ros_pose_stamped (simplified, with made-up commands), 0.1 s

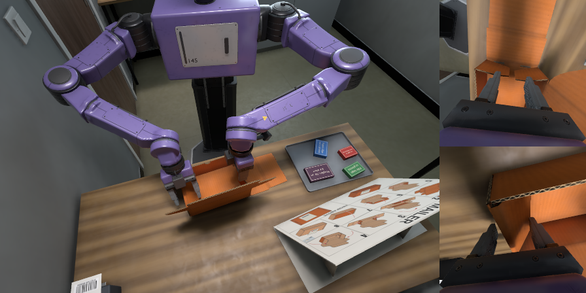R 544 -98 881, 37 17 -91, -29 96 5, 65. L 477 80 919, 1 -1 -100, 96 27 1, 50. Base. Camera 839 37 1579, -57 -2 -82, 3 100 -5
right_pose: {position: {x: 0.5444, y: -0.0982, z: 0.8811}, orientation: {x: -0.137, y: 0.968, z: 0.057, w: 0.201}}
right_gripper: {position: 0.0651}
left_pose: {position: {x: 0.4769, y: 0.0803, z: 0.9186}, orientation: {x: 0.606, y: 0.796, z: 0.001, w: 0.005}}
left_gripper: {position: 0.0497}
base: {forward: 0.0000, left: 0.0000, turn_left: 0.000}

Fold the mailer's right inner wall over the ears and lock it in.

right_pose: {position: {x: 0.5451, y: -0.1051, z: 0.8836}, orientation: {x: -0.162, y: 0.934, z: -0.031, w: 0.317}}
right_gripper: {position: 0.0649}
left_pose: {position: {x: 0.4769, y: 0.0817, z: 0.9105}, orientation: {x: 0.606, y: 0.796, z: -0.001, w: 0.001}}
left_gripper: {position: 0.0506}
